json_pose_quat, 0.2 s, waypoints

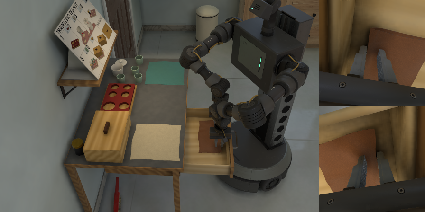R 351 51 669, 0 0 -100, -86 51 0, 20. L 433 189 669, 0 0 -100, 86 -51 0, 20. Base. Camera 1160 1156 2083, -28 -68 -68, -90 43 -6
{"right": {"position": [0.351, 0.051, 0.669], "rotation": [0.002, -0.494, 0.870, 0.000], "gripper": 0.020}, "left": {"position": [0.433, 0.189, 0.669], "rotation": [0.001, 0.869, 0.495, -0.002], "gripper": 0.020}, "base": [0.000, 0.000, 0.000]}

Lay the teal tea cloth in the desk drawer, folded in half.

{"right": {"position": [0.348, 0.052, 0.682], "rotation": [-0.003, -0.493, 0.870, -0.001]}, "left": {"position": [0.430, 0.190, 0.683], "rotation": [0.001, 0.871, 0.492, 0.002]}}
